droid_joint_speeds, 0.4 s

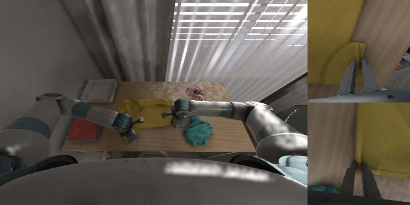R joints 48 38 -86 129 47 -93 -5, 390 -137 774, 6 1 -100, 100 6 6, 16. L joints 56 36 -105 138 -137 91 50, 307 146 775, 4 3 -100, -83 -55 -5, 15. Torso joints 759. Base. Head 0 57. Camera 123 0 1470, 54 0 -84, 0 -100 0

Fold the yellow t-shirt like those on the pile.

[0.01, 0.00, 0.01, -0.03, 0.02, 0.01, -0.02, 0.93, 0.01, 0.03, 0.00, -0.01, 0.01, -0.03, -0.04, 0.93, 0.000, 0.000, 0.000, 0.000, 0.00, 0.00]
